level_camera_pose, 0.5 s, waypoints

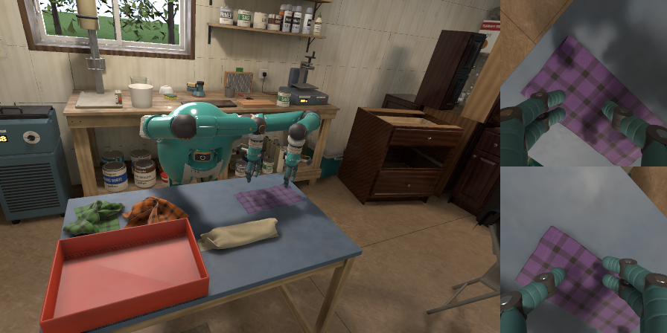R 72 599 1068, 0 100 -1, 38 1 93, 42, tips 0 -30 146, 12 29 147, -12 29 146. L 237 600 1055, 0 100 0, -39 0 -92, 42, tips 0 30 145, 12 -29 146, -12 -29 146. Base. Camera 689, 5 46 89, 99 -11 0
R518650517500600499538501593042t500500500i500500500m500500500 L559650514500600500461500408042t500500500i500500500m500500500 B500500500

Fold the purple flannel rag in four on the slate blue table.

R525653519502600497565501576041i500499500 L555653506499600502435501424040t500498500i500502500
